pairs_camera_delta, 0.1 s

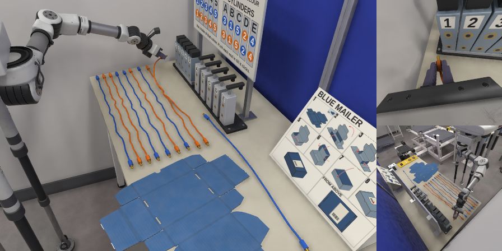R -132 -354 1634, 52 23 82, 67 48 -56, 14. Base. Camera 847, 0 -78 -63

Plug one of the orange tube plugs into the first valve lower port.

position x=+9 y=+7 z=+4 rotation rx=+0.0 ry=+7.1 rz=+5.9 grip=-14
